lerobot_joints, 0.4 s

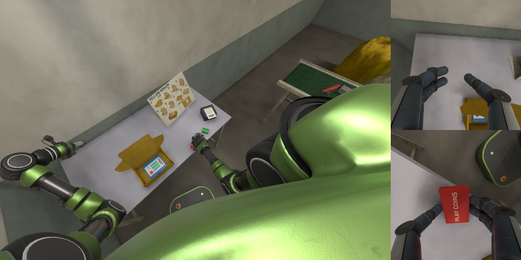R joints -5 -5 77 -30 -39 -122, 477 -209 19, 7 10 -99, -85 53 0, 48, tips 0 -33 145, 12 32 147, -12 32 147. L joints 35 15 108 51 -102 82, 579 428 370, 50 10 -86, 28 -96 5, 30, tips 0 24 146, 12 -23 146, -12 -23 146. Torso joints 797. Base. Camera 94 -27 1006, 45 -21 -87, -42 -91 0
{"right_j1.pos": -4.8, "right_j2.pos": -4.6, "right_j3.pos": 76.7, "right_j4.pos": -30.0, "right_j5.pos": -39.0, "right_j6.pos": -122.4, "right_grip.pos": 38, "right_thumb_x.pos": 0.0, "right_thumb_y.pos": -32.8, "right_thumb_z.pos": 145.5, "right_index_x.pos": 11.5, "right_index_y.pos": 32.3, "right_index_z.pos": 147.0, "right_middle_x.pos": -11.5, "right_middle_y.pos": 32.0, "right_middle_z.pos": 146.7, "left_j1.pos": 34.6, "left_j2.pos": 15.0, "left_j3.pos": 107.6, "left_j4.pos": 51.2, "left_j5.pos": -101.6, "left_j6.pos": 81.5, "left_grip.pos": 24, "left_thumb_x.pos": 0.0, "left_thumb_y.pos": 24.4, "left_thumb_z.pos": 145.6, "left_index_x.pos": 11.5, "left_index_y.pos": -22.5, "left_index_z.pos": 146.4, "left_middle_x.pos": -11.5, "left_middle_y.pos": -22.8, "left_middle_z.pos": 146.4, "t1.pos": 797.4, "forward.pos": 0.0, "left.pos": 0.0, "turn_left.pos": 0.0}

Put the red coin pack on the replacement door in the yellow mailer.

{"right_j1.pos": -4.8, "right_j2.pos": -4.6, "right_j3.pos": 76.7, "right_j4.pos": -30.0, "right_j5.pos": -39.0, "right_j6.pos": -122.4, "right_grip.pos": 23, "right_thumb_x.pos": 0.0, "right_thumb_y.pos": -9.8, "right_thumb_z.pos": 137.9, "right_index_x.pos": 11.5, "right_index_y.pos": 12.3, "right_index_z.pos": 141.6, "right_middle_x.pos": -11.5, "right_middle_y.pos": 13.1, "right_middle_z.pos": 141.4, "left_j1.pos": 34.6, "left_j2.pos": 15.0, "left_j3.pos": 107.7, "left_j4.pos": 51.2, "left_j5.pos": -101.6, "left_j6.pos": 81.5, "left_grip.pos": 24, "left_thumb_x.pos": 0.0, "left_thumb_y.pos": 24.8, "left_thumb_z.pos": 145.3, "left_index_x.pos": 11.5, "left_index_y.pos": -23.2, "left_index_z.pos": 146.2, "left_middle_x.pos": -11.5, "left_middle_y.pos": -23.2, "left_middle_z.pos": 146.5, "t1.pos": 797.4, "forward.pos": 0.1, "left.pos": -0.1, "turn_left.pos": 0.0}
